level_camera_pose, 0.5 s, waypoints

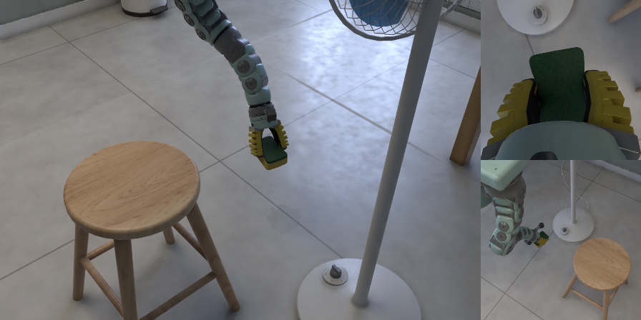R 74 883 1084, 22 87 -45, -90 -1 -44, 50. Camera 1204, 0 65 76, 100 1 0
R518721521522587455410499456050

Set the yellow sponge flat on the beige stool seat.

R518720521521587455410499456048
